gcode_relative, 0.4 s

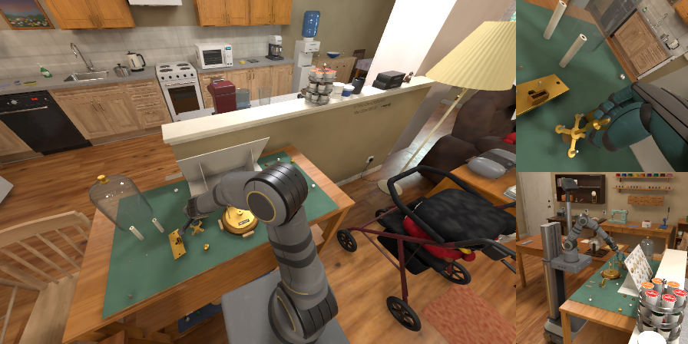R 460 232 91, 0 0 -100, 91 41 0, 16, tips 13 26 104, 18 55 105, 4 55 105. Base. Camera 17 129 709, 68 -27 -68, -37 -93 0

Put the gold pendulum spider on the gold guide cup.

G91 G1 X0.0 Y0.0 Z0.0 A0.0 B0.0 C0.0 S6.8
M100 (thumb) 0.1 2.5 -0.2
M100 (index) 0.3 -3.9 0.6
M100 (middle) 0.0 -5.4 0.0
